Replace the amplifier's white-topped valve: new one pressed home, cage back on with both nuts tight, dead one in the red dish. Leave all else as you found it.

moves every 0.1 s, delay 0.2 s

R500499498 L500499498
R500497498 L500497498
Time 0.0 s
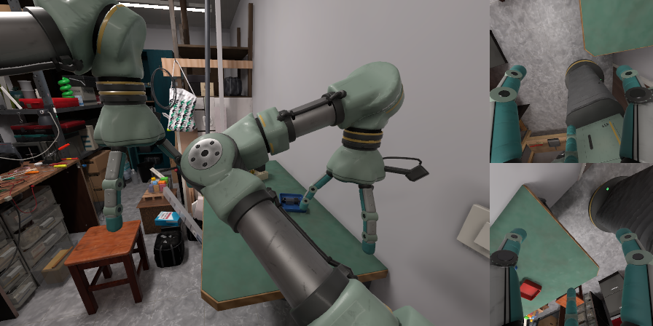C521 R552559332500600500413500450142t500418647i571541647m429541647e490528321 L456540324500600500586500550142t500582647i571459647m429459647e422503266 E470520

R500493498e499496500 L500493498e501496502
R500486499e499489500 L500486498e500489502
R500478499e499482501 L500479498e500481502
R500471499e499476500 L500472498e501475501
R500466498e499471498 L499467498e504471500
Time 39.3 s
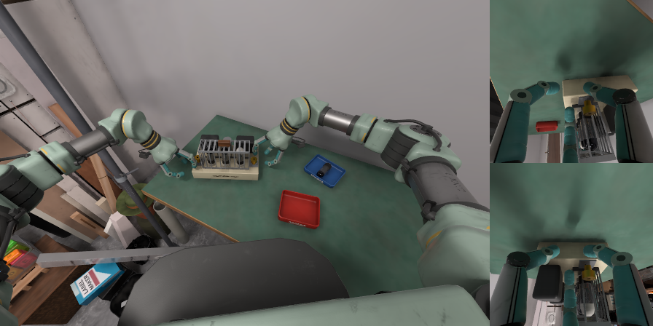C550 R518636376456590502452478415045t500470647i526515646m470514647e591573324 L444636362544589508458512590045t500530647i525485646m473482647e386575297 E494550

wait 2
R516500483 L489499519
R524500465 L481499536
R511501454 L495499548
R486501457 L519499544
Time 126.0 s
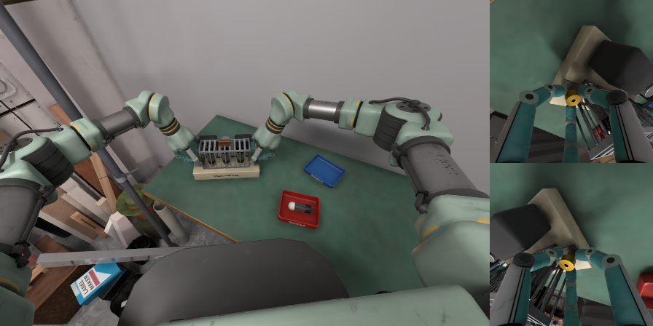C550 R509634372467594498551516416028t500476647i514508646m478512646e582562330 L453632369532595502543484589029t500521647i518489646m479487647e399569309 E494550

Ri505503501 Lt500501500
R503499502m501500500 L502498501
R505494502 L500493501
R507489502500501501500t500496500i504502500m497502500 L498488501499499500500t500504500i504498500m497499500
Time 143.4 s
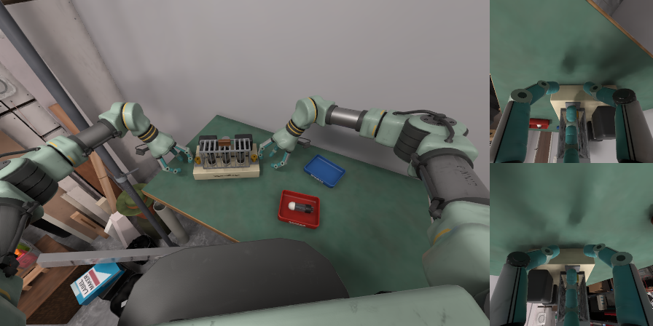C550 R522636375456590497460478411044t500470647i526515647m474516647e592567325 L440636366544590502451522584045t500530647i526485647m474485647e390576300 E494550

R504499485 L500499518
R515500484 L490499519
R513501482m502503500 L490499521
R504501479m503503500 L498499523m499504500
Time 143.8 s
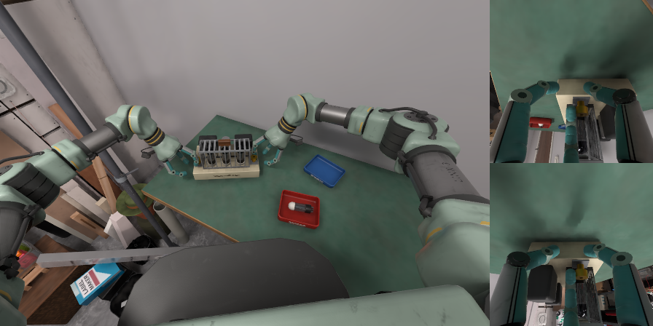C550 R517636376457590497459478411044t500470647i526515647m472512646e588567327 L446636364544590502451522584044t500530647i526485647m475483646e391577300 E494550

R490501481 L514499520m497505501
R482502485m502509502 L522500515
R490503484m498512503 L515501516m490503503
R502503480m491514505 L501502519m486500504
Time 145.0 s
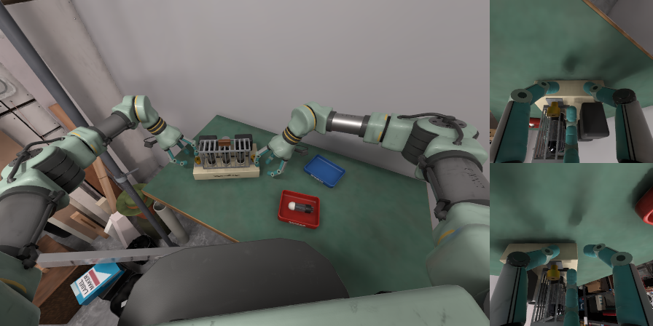C550 R518636364457590497459478411044t500470647i526515647m474516647e597566322 L444636376544590502451522584045t500530647i526485647m473485647e401575308 E494550

R518500532 L485500470
R509500540 L495500462
R491500539 L512500462
R479500531 L525500470
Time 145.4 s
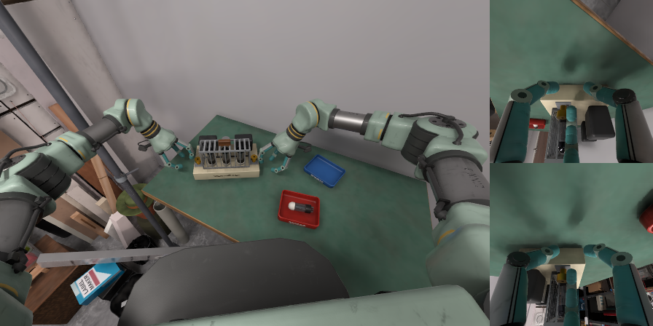C550 R523636371457590497460478411044t500470647i526515647m474515647e595567323 L440636369544590502451522584044t500530647i526485647m474485647e392576302 E494550

R478500512 L526499490
R488500494 L516499508
R504500485 L500499518
R515500484 L489499518
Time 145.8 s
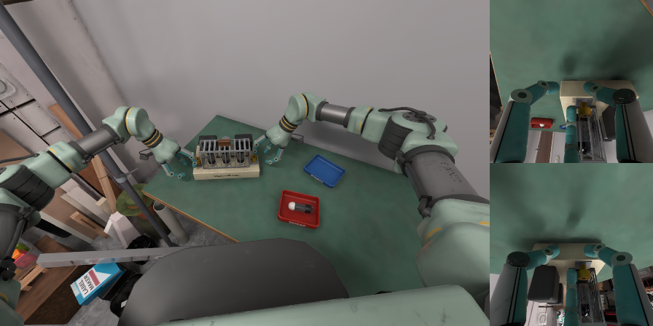C550 R517636378457590497460478411044t500470647i526515647m474515647e587567327 L445636362544590502451522584044t500530647i526485647m474485647e389578298 E494550

R513501482 L490499521
R504501479m502504500 L499499523m498504500
R490501481 L514500520m497504500
R482502486m500507502 L522500515m494503501
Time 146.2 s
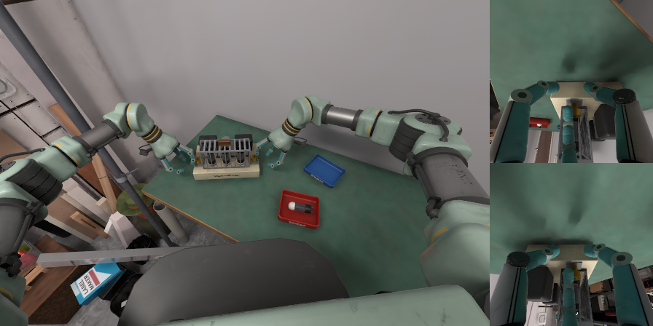C550 R519636372456590498459478412042t500470647i526515647m474509645e593567324 L443636369544590502451522584042t500530647i526485647m480481646e393576303 E494550

R489503485m496509503 L514501516m490502503
R503503482m491513505 L500502518m486499504
R520502492m487509505 L484502509m487496504
R528501508m496502501 L476500494m497498501
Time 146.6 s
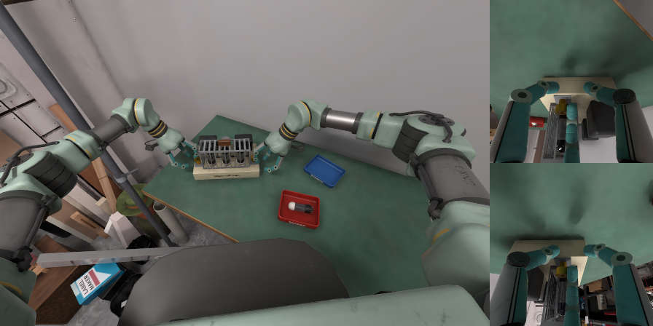C550 R516636366456590498459478411043t500470647i526515647m477515646e594567324 L446636374544590502451522584043t500530647i526485647m474487647e399576307 E494550

R522501527m500497499 L482499475m503498500
R510501539 L494499463m504499499
R491500539 L512499463m503500499
R479500531 L525500470
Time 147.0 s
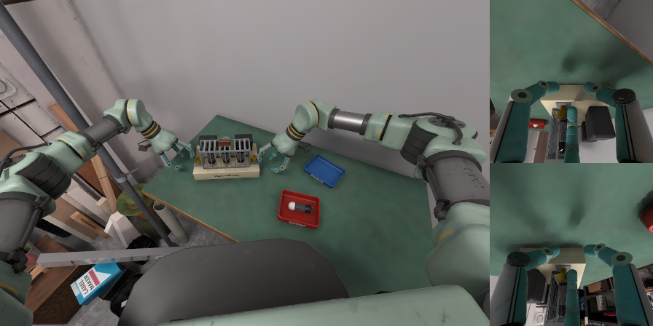C550 R522636371456590497460478411045t500470647i526515647m473516647e595567323 L440636369544590502451522584045t500530647i526485647m472485647e392576302 E494550

R479500511 L525500490
R488500494 L516500508
R504500485 L500499517
R515500484 L490499518
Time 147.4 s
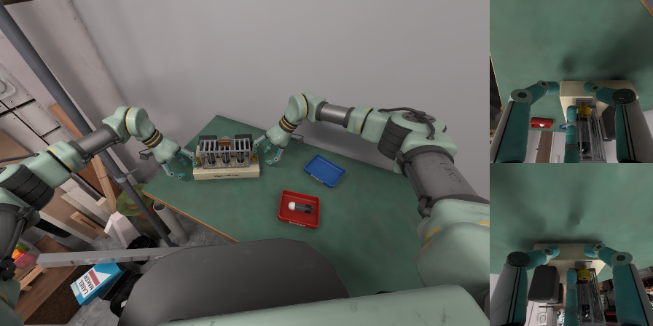C550 R516636377457590497460478411044t500470647i526515647m474516647e587567327 L446637363544590502451522584045t500530647i526485647m473485647e390577299 E494550

R513501481 L490499520
R504501478m502503500 L499499524m498504500
R490502481m502504501 L513499521
R482502486m500506502 L522500515m494503501
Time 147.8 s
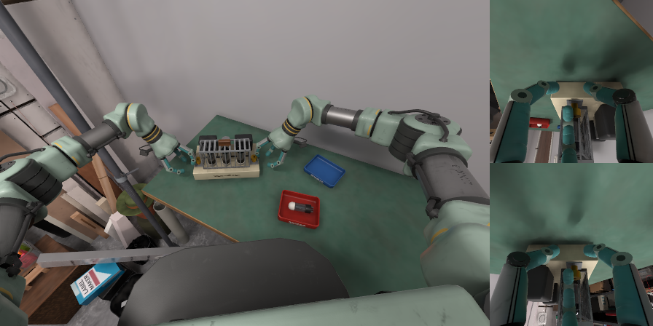C550 R519636372456590498459478412042t500470647i526515647m474508645e593567324 L443636368544590502451522584043t500530647i526485647m480481645e393576303 E494550

R490503485m496509503 L514501515m490502503
R503504481m491513505e510498495 L500502517m487499504
R519504491m487513505e514497493 L485501504m488496504
R527501508m495505501e511494495 L477499488m498498500
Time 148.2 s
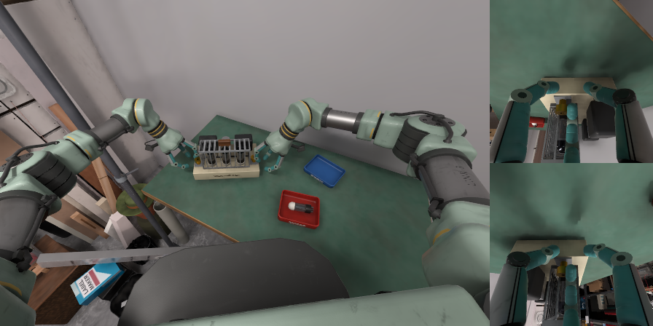C550 R516636367456590498459478411039t500470647i526515647m481511644e594567324 L446636373544590502451522584042t500530647i526485647m476488646e398576306 E494550

R522500527m499499500 L485499475m503498499
R510500539m501496499 L498500474
R491500539 L509500483
R479500531 L512500494
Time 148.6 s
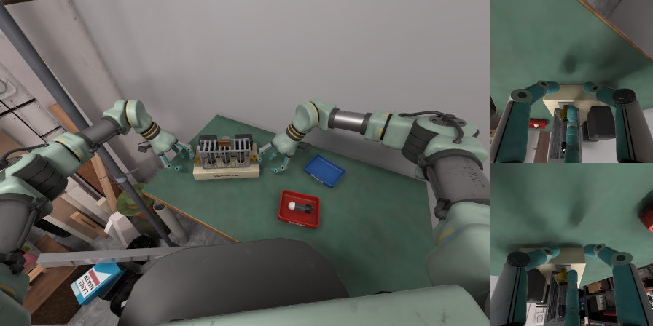C550 R522636371456590497459478411045t500470647i526515647m473517647e595566324 L440636368544590502451522584045t500530647i526485647m473485647e392576302 E494550

R478500511 L509499504
R488500494 L506499509
R504501486 L505500511
R515501485 L506500511
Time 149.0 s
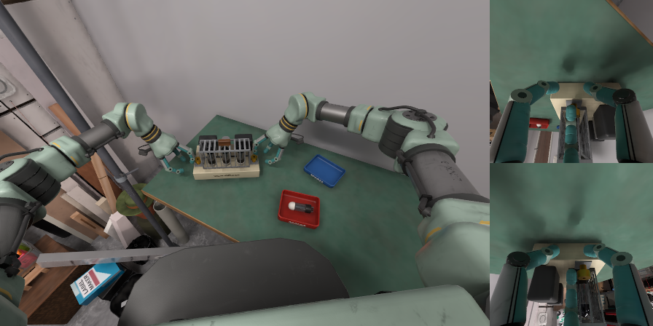C550 R516636377457590497460478411044t500470647i526515647m473515647e587566327 L443636367544590502451522584042t500530647i526485647m478485646e392576302 E494550

R514501481m502503500 L508500510m494500502
R505501478m503503500 L510500510m492500502
R490502481 L512500508m490500503
R482502486m500506502 L515501507m489499503
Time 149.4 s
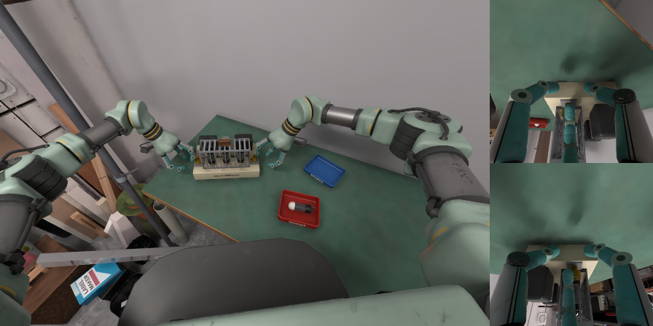C550 R519636373457590498459478411043t500470647i526515647m472509646e592566325 L443636370544590502451522584041t500530647i526485647m480485645e394576303 E494550

R490503484m497509503 L516501504m488498503
R502504480m491513506 L514501503m490494503
R509505481m486516507 L505500507m493495502
Rm494506502 L495500512m496495501
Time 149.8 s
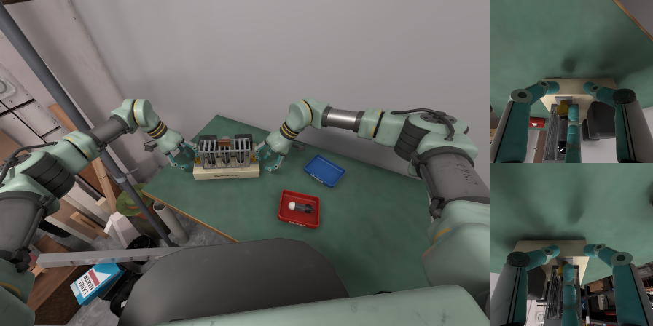C550 R516636366456590498459478411040t500470647i526515647m478512646e595566324 L447636372544590502451522584046t500530647i526485647m470488648e398576306 E494550

Rm500500499 L491499512m503498499
R503500500m502497499 L493500509m506500498
Lm506501499
Lm504501499
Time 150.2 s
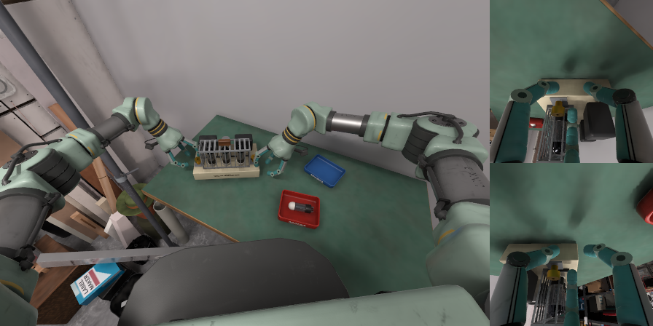C550 R518636364456590498459478411045t500470647i526515647m473517647e597566323 L445636374544590502451522584048t500530647i526485647m468483648e399575307 E494550

hold
hold
R511500514 L492499491
R518500526 L484499482
R514500533 L487500474
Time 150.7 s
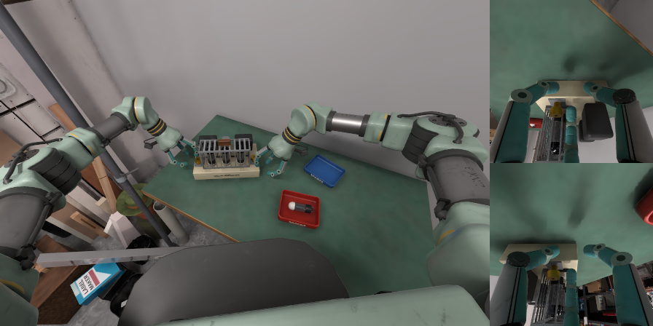C550 R519636364457590497460478411044t500470647i526515647m474515647e597566323 L444636375544590502451522584045t500530647i526485647m473485647e399575307 E494550

R503500530 L499500475
R495500519 L509500484
R493500508 L511500495
R496500498 L508499504
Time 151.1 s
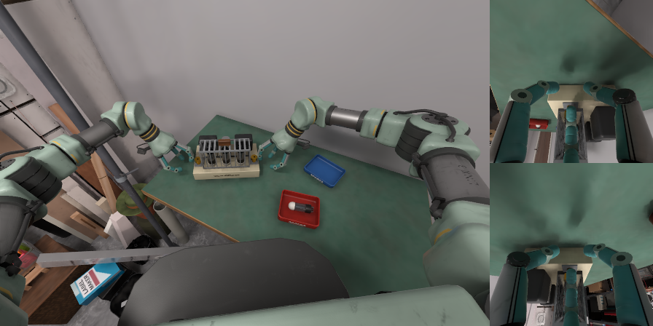C550 R521636372456590497460478411044t500470647i526515647m474515647e594566324 L441636367544590502451522584045t500530647i526485647m473485647e392575302 E494550

R498500494m499500500 L506499509
R499501491 L505500510m498500501
R498501491m497504501 L506500511m496501501
R496501491m497506501 L508500511
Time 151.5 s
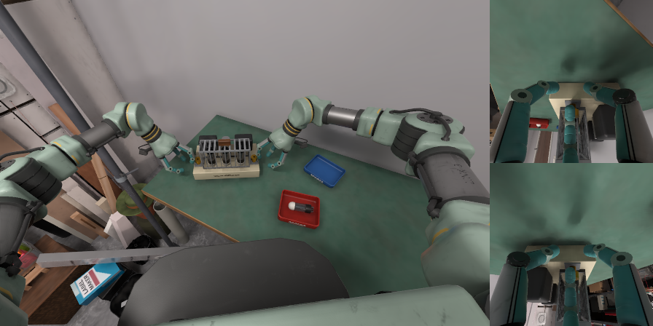C550 R520636372456590498459478411041t500470647i526515647m476510646e593566325 L442636368544590502451522584042t500530647i526485647m478484646e393576302 E494550

R494502491m496508502 L510500510m492501502
R491502492m495509502 L513500509m490501503
R489502493m493511503 L514501506m490499503
R487503494m490513504 L516501504m489497503
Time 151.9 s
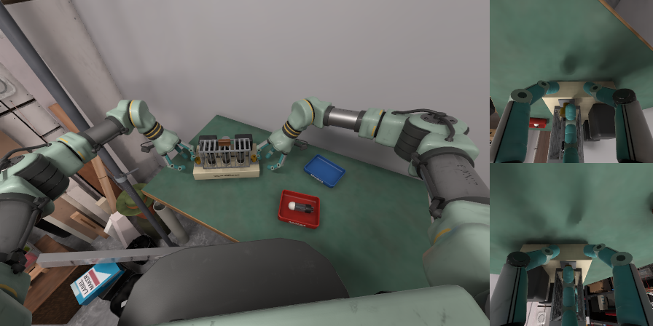C550 R519636370456590498459478412039t500470647i526515647m478506644e594566324 L443636371544590502451522584041t500530647i526485647m479487645e395575304 E494550

R487503495m489519506 L514501503
R495503490m486522507 L505500507
R505504487m482525508 L495500512m498496500
R516504494m477525509 L490499512m503498499
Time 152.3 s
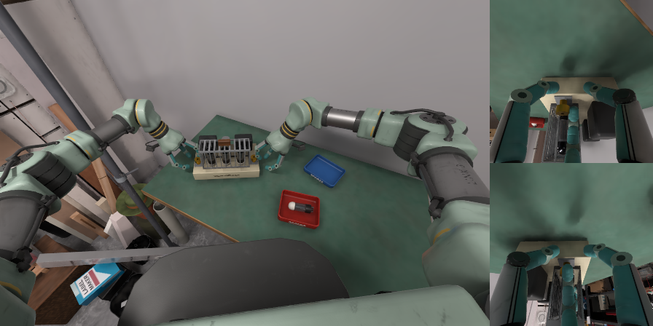C550 R517635370456590499458478412035t500470647i526515647m484502641e593566324 L447636372544590502451522584047t500530647i526485647m469487648e398576306 E494550

R526503512m490508502 Lm505500499
R519501523m504493499 L498499504m505501499
R506500526m508490498
R495500518m507492498
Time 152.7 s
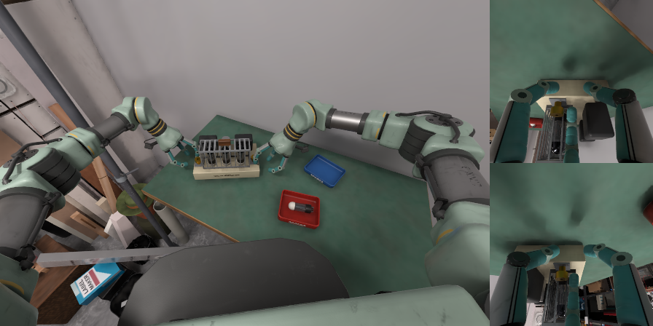C550 R521636368456590497459478411052t500470647i526515647m466525649e596566323 L444636375544590502451522584046t500530647i526485647m471484647e400575307 E494550

R492500508m504495498
R495500498m501497499
R498500494m499498500
R500501492m497500501
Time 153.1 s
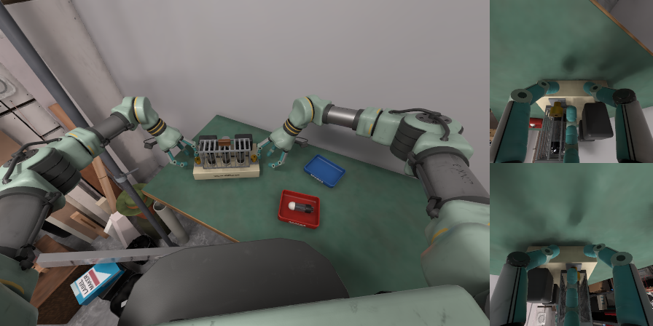C550 R520636373456590497460478411042t500470647i526515647m476515646e592566325 L444636375544590502451522584045t500530647i526485647m473485647e400575307 E494550

R499501491m497503502
R497501491m497505502
R494501491m496506502
R492502493m495508503
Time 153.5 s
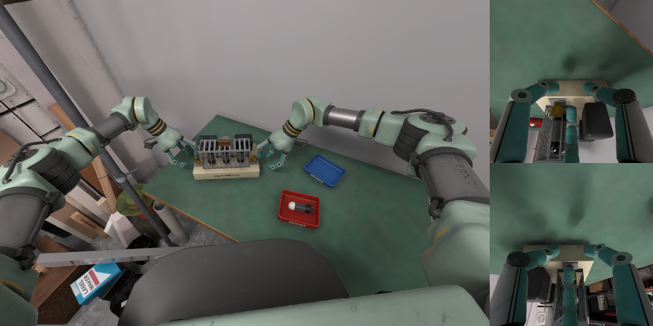C550 R519636371456590498459478411040t500470647i526515647m477509645e594566324 L444636375544590502451522584045t500530647i526485647m473485647e400575307 E494550

R489502494m493510503
R487502496m490512504
R487503495m488514505
R495503490m484517506
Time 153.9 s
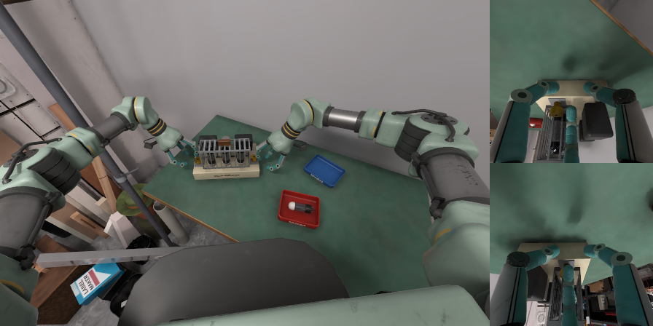C550 R517635370456590498458478412036t500470647i526515647m482504642e594566324 L444636375544590502451522584045t500530647i526485647m473485647e400575307 E494550

R503504485m479520508
R506504485m476523508
Rm488512503
Rm504497499
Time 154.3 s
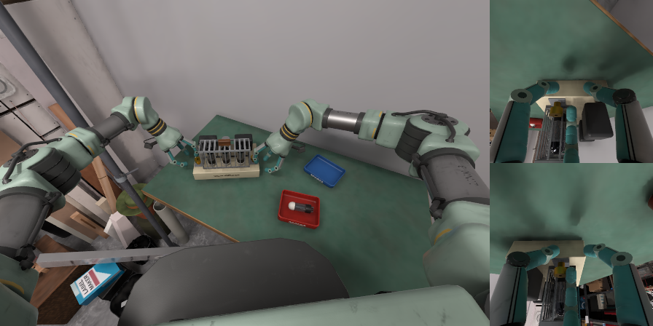C550 R516636366456590498459478411046t500470647i526515647m471517648e594566324 L444636375544590502451522584045t500530647i526485647m473485647e400575307 E494550

Rm509492498
Rm508492498
hold
hold
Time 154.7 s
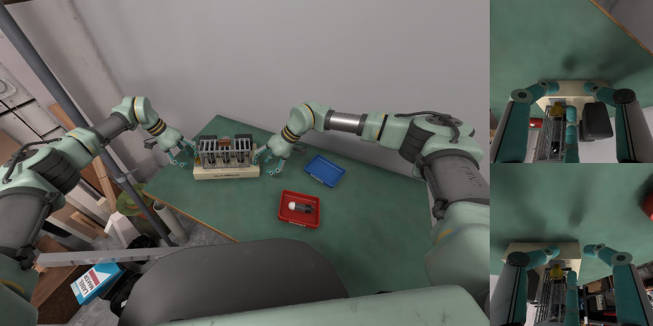C550 R517636365456590497459478411047t500470647i526515647m471518648e596566323 L444636375544590502451522584045t500530647i526485647m473485647e400575307 E494550

R506494501 L499494501
R510487500t500496500i503502500m497502500 L495487500t500504500i503498500m497498500
R515478496t500487500i511506500m490506500 L491477495t500512500i510494500m490494500
R517471490t500483500i515509500m485508500 L489470488t500517500i515491500m485491500
R519463481 L487462479
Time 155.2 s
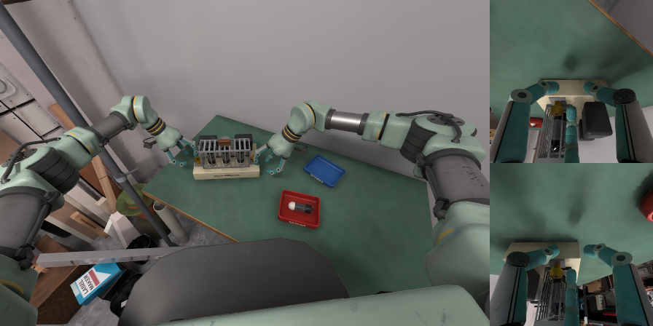C550 R518635365457590497460478411046t500469647i527515647m473516647e597565323 L444635375544590502451522584046t500531647i527485647m473485647e399574307 E494550

R520457474t500493500 L487456472
R519458472 L488458470
R516464474 L490463473
R513472480 L493472479
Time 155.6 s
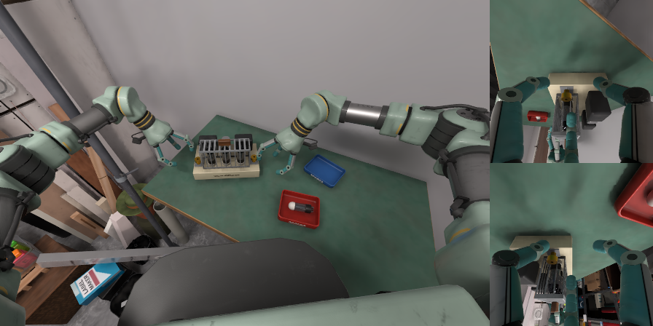C550 R523624360457590498459478411078t500453647i540523647m459523647e604559319 L439624369544590503451522584078t500547647i540477647m459477647e390569303 E494550

R510479486 L495478485
R508485491e508489494 L498484490
R506490494e505491496 L499489493e494499494
hold
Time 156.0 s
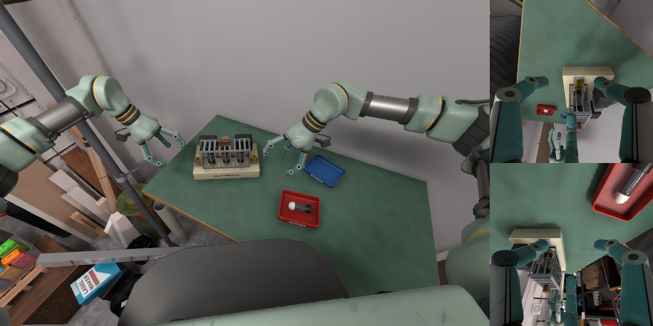C550 R527614352457590498459478411080t500452647i541524647m458523647e611554314 L436614362544590503450522584080t500548647i541476647m458476647e382564297 E494550

hold
hold
hold
hold
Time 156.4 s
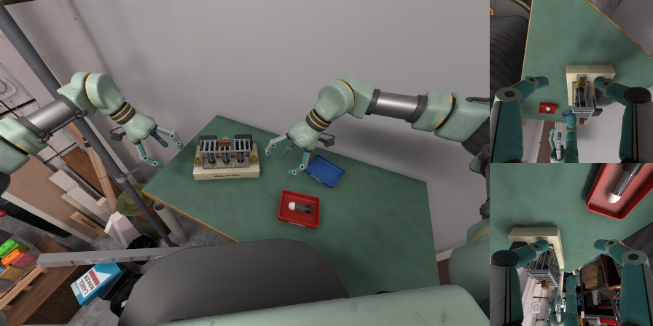C550 R528612351457590497460478411080t500452647i541524647m458523647e612552313 L435612360544590502451522584080t500548647i541476647m458476647e381564295 E494550

hold
hold
hold
hold
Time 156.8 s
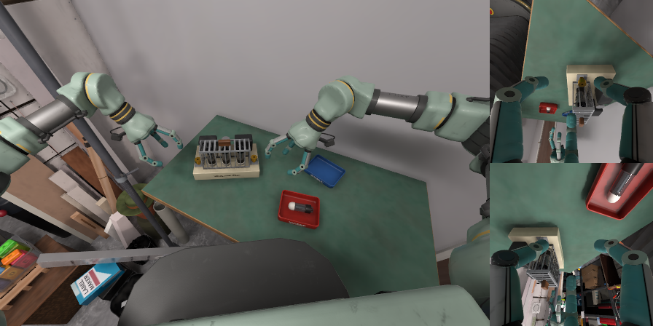C550 R528612351457590497460478411080t500452647i541524647m458523647e612552313 L435612359544590502451522584080t500548647i541476647m458476647e381564295 E494550

hold
hold
hold
hold
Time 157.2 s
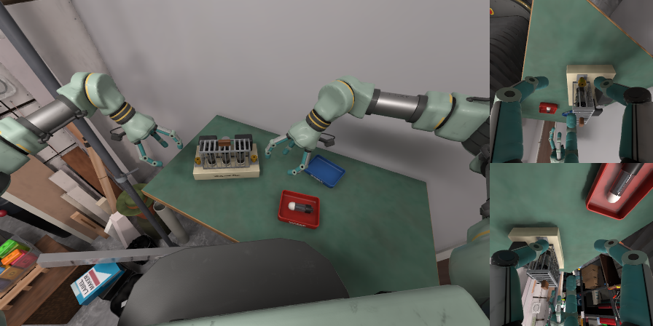C550 R528612351457590497460478411080t500452647i541524647m458523647e612552313 L435612359544590502451522584080t500548647i541476647m458476647e381564295 E494550

done
